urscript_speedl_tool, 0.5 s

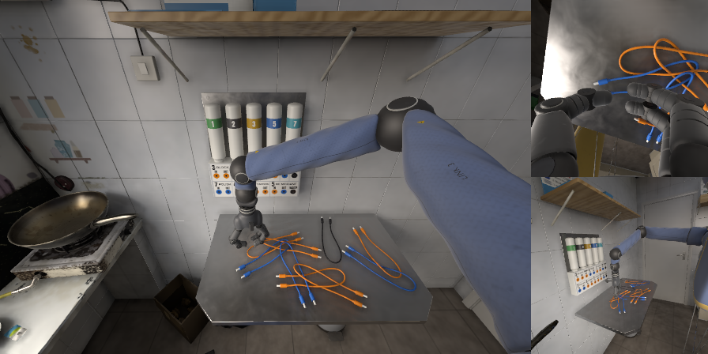R -67 654 552, 0 100 0, 93 0 36, 20, tips 0 -22 159, 15 20 160, -15 20 160. Base. Head 7 31. Camera 772, 0 52 86, 100 0 0

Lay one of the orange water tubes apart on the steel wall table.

speedl(in_tool([0.039, 0.001, 0.080, -0.01, -0.01, -0.11]), a=5)
rq_move(221)
set_thumb([0.000, 0.000, 0.000])
set_index([0.000, 0.000, 0.000])
set_middle([0.000, 0.000, 0.000])
set_base([0.000, 0.000, 0.000])
set_head([0.00, 0.00])
